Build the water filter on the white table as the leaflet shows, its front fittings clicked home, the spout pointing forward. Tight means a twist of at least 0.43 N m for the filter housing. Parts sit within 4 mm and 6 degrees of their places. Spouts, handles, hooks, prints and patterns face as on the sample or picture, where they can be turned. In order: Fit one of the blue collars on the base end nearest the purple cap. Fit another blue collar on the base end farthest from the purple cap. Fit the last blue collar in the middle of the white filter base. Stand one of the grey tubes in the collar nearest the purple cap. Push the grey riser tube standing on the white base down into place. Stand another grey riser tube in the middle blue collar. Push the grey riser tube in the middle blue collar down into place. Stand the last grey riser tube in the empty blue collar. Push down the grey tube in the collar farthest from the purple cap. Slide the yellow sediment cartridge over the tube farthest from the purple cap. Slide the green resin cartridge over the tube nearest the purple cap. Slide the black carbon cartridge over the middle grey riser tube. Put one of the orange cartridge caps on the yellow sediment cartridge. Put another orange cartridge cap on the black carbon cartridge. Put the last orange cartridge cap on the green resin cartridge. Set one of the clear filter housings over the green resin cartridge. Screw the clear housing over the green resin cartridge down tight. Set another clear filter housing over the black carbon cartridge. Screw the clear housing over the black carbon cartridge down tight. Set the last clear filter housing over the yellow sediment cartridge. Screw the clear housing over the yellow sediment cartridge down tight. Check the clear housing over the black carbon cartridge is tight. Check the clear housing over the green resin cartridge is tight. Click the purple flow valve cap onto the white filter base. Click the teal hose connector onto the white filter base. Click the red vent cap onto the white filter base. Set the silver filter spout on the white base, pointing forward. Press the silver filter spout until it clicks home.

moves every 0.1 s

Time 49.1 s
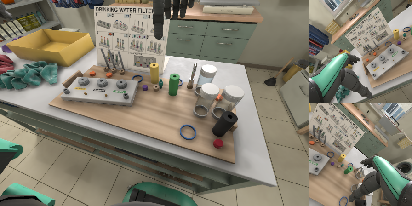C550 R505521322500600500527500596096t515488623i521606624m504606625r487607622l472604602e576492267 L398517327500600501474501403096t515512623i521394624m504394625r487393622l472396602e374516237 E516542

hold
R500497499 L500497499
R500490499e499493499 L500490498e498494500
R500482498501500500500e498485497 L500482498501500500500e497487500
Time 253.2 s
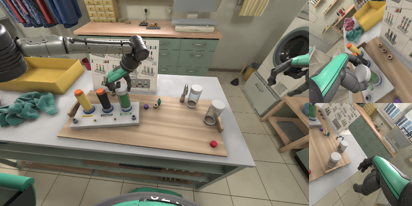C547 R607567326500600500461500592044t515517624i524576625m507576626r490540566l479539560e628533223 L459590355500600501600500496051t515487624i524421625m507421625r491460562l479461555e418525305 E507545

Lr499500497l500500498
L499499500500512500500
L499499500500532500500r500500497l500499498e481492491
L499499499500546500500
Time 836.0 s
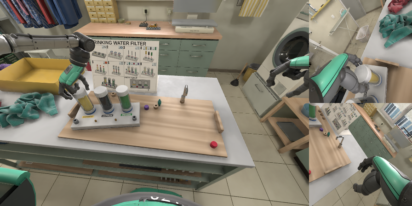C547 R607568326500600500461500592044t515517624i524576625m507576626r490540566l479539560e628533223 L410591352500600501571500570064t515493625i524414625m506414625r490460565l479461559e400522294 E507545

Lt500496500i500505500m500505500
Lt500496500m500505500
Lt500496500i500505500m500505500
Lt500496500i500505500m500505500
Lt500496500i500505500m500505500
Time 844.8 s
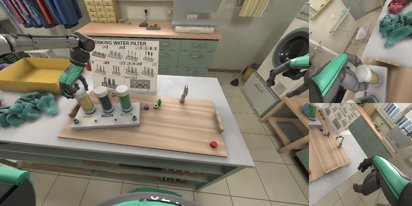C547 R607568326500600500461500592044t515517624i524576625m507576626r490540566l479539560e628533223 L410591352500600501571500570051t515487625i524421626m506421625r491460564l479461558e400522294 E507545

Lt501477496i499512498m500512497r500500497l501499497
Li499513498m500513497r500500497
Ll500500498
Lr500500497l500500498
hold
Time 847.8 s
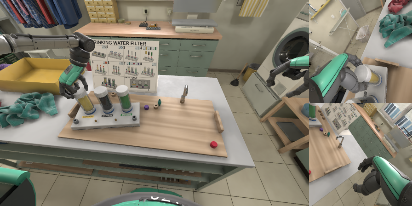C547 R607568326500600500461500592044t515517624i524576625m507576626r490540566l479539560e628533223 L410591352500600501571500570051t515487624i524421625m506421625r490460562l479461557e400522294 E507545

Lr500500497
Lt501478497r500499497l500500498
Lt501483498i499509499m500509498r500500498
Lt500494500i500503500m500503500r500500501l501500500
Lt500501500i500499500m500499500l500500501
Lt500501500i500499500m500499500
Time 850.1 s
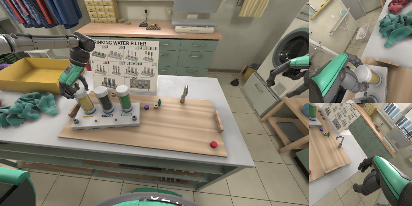C547 R607568326500600500461500592044t515517624i524576625m507576626r490540566l479539560e628533223 L410591352500600501571500570053t515488625i524421625m506421626r490460566l479461559e400522294 E507545

Lt501477496m500509497r500500497l501499497
Lt501477496i499512498m500512497r500500497l501499498
Lr500500497l501499498
Lr500500497l500500498
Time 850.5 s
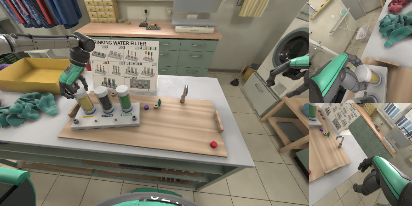C547 R607568326500600500461500592044t515517624i524576625m507576626r490540566l479539560e628533223 L410591352500600501571500570050t515486624i524421625m506421625r490460561l479460555e400522294 E507545

Lr500500497l500500498
hold
Lt501483497i499509499m500509498l500500499
Lt500494500i500503500m500503500r500500501
Lt500501500i500499500m500499500l500500501
Lt500501500i500498500
Lt500501500i500498500m500498500
Lt500502500i500498500m500498500
Lt500505500i500495500m500494500r500500501l500500501
Lt500504500r500500502l501501502
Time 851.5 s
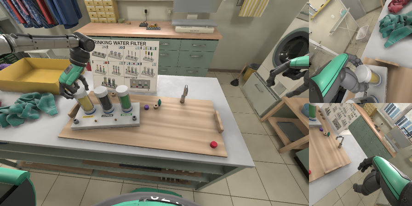C547 R607568326500600500461500592044t515517624i524576625m507576626r490540566l479539560e628533223 L410591352500600501571500570058t515491625i524418625m506417625r490460560l478460554e400522294 E507545

Ll501502503
Lr500500502
Lr500500502l500500502
Lr500500502
Lt500497500i500503500m500503500r500500503l500499502
Lt500495500i500505500m500505500
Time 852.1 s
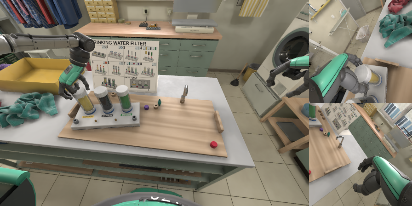C547 R607568326500600500461500592044t515517624i524576625m507576626r490540566l479539560e628533223 L410591352500600501571500570064t515493625i524415625m506414625r490460564l479461558e400522294 E507545

Li500505500
Lt500496500i500505500m500505500
Lt500496500i500505500m500505500
Lt500501500i500505500m500505500
Lt500497500i499502500m500502500
Lt501488499i499505500m500505499r500500498l500500498
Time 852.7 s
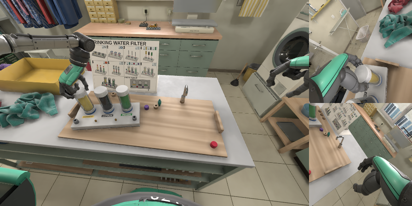C547 R607568326500600500461500592044t515517624i524576625m507576626r490540566l479539560e628533223 L410591352500600501571500570054t515490625i524421626m506421626r490460566l479461559e400522294 E507545

Lt501479497i499508499m500508498r500500497
Lt501477496i499510498m500509497l501500497
Lt501477496i499513498m500512497r500500497
Lr500500497l501499498
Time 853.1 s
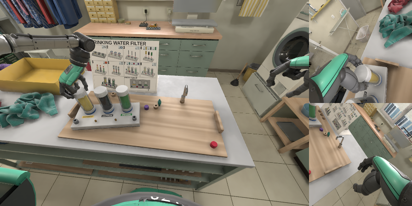C547 R607568326500600500461500592044t515517624i524576625m507576626r490540566l479539560e628533223 L410591352500600501571500570050t515486624i524421625m506421625r491460562l479461556e400522294 E507545

Ll500500498
Lr499500497l500500498
hold
Lt501483498i499509499m500509498r500500498l500500499
Lt500494500i500503500m500503500r500500501
Lt500501500i500499500m500499500l500500501
Lt500501500i500499500m500499500
Lt500501500i500498500m500498500r500500501
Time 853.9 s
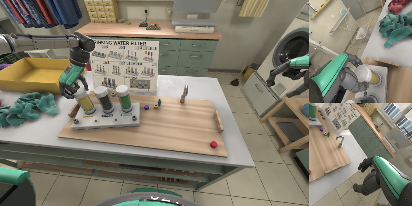C547 R607568326500600500461500592044t515517624i524576625m507576626r490540566l479539560e628533223 L410591352500600501571500570055t515489625i524419626m506419626r490460561l478460555e400522294 E507545

Lt500502500i500498500m500498500
Lt500505500i500494500m500494500r500500501l501500501
Lr500500502l500500502
Lt500502500i499496500
Lr500500502l500500502
Lr500500502l500500502
Lr500500502
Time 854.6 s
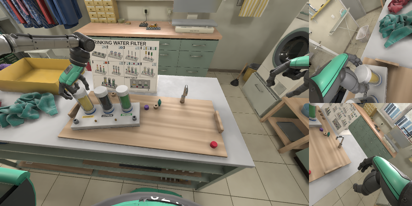C547 R607568326500600500461500592044t515517624i524576625m507576626r490540566l479539560e628533223 L410591352500600501571500570064t515493625i524414626m506414626r490460564l478460558e400522294 E507545

Lt500498500i500502500m500503500r500499503l501501502
Lt500496500i500504500m500505500
Lt500496500i500504500
Lt500496500i500504500m500505500
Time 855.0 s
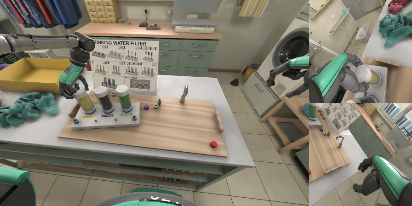C547 R607568326500600500461500592044t515517624i524576625m507576626r490540566l479539560e628533223 L410591352500600501571500570056t515489625i524418626m506419626r490459566l479461559e400522294 E507545

Lt500496500i500505500m500505500
Lt500496500i500505500m500505500
Lt500501500i500505500m501500500
Lt500493500i500503500m500504499r500500499
Lt501484498i499506499m500507498r500500497l500500498
Lt502476496i499509498m500511497
Lr500500497l501500497
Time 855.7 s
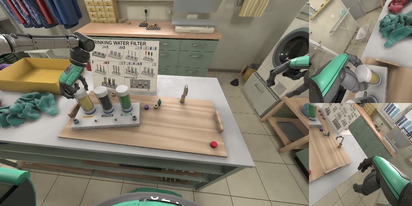C547 R607568326500600500461500592044t515517624i524576625m507576626r490540566l479539560e628533223 L410591352500600501571500570051t515487625i524421625m506421625r490460564l479461558e400522294 E507545

Lt501477496i499512498m500513497r500500497l501499497
hold
Lr500500497l500500498
Lr500500497l500500498
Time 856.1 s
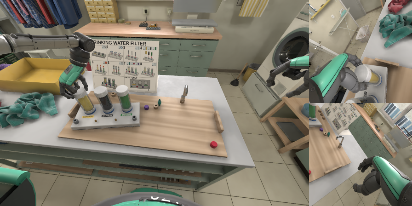C547 R607568326500600500461500592044t515517624i524576625m507576626r490540566l479539560e628533223 L410591352500600501571499570050t515486624i524421625m506421625r491460561l479461555e400522294 E507545

Lt501483498i499509499m500509498r500500498
Lt500494500i500503500m500503500r500500501l500499500
Lt500501500i500499500m500499500l500500501
Lt500501500i500499500m500499500
Lt500501500i500498500m500498500
Lt500502500i500498500m500498500l501500501
Lt500505500i500494500m500494500r500500501
Li500495500r500500502l500500502
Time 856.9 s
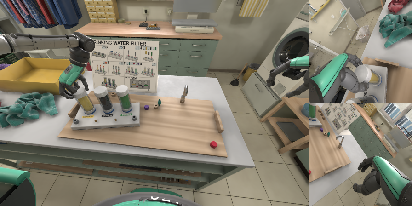C547 R607568326500600500461500592044t515517624i524576625m507576626r490540566l479539560e628533223 L410591352500600501571500570058t515491625i524417625m506417626r491460561l479461555e400522294 E507545

Lt500502500r499500503l500500503
Lr499500503
hold
Lr500500502l500500502
Lt500498500i500503500m500503500
Lt500496500i500505500m500505500
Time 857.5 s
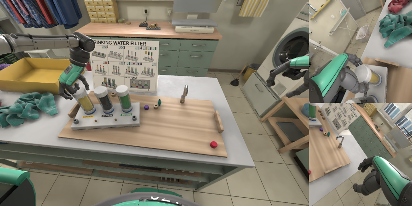C547 R607568326500600500461500592044t515517624i524576625m507576626r490540566l479539560e628533223 L410591352500600501571500570063t515492625i524414625m506414626r490460566l479461559e400522294 E507545

Li500505500
Lt500496500i500505500m500505500
Lt500496500i500505500m500505500
Li500505500m500505500
Li499502500m500502499
Lt501489499i499505500m500505499r500500498l500500498
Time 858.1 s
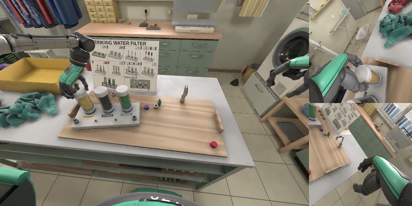C547 R607568326500600500461500592044t515517624i524576625m507576626r490540566l479539560e628533223 L410591352500600501571500570053t515489625i524421625m506421626r490460566l479461560e400522294 E507545

Lt501480497i499508499m500509498r500500497
Lt501478496i499510498m500510497l501500497
Lt501477496i499512498m500512497r500500497
Li499513498m500513497r500500497l501499498
Ll501499498
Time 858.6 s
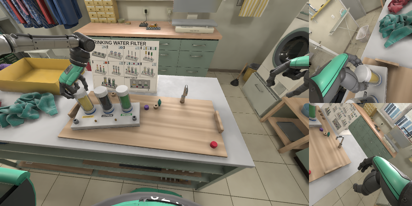C547 R607568326500600500461500592044t515517624i524576625m507576626r490540566l479539560e628533223 L410591352500600501571500570050t515487624i524422625m506421625r490460562l479460556e400522294 E507545

Lm500512497r500500497l500500498
Ll500500498
Lt501483498i499509499m500509498
Lt500494500i500503500m500503500r500500501l501500500
Lt500501500i500499500m500499500l501500501
Lt500501500i500499500m500499500
Lt500501500i500498500m500498500l500500501
Lt500502500i500498500m500498500
Lt500505500i500494500m500494500r500500501l500500501
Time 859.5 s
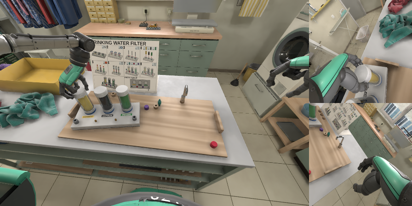C547 R607568326500600500461500592044t515517624i524576625m507576626r490540566l479539560e628533223 L410591352500600501571500570056t515489625i525419625m506419626r490460561l479460555e400522294 E507545

Li499495500r500500502l500500502
Lt500502500l500501503
Lr500500502
Lr500500502l500501502
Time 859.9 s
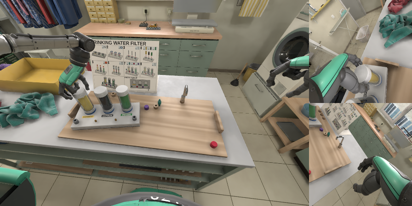C547 R607568326500600500461500592044t515517624i524576625m507576626r490540566l479539560e628533223 L410591352500600501571500570064t515493625i524414625m506414626r490460563l478461558e400522294 E507545

Lr500500502l500500502
Lt500498500i500503500m501503500r500500503
Lt500496500i500505500m501505500
Lt500496500i500505500
Lt500496500i500505500m500505500
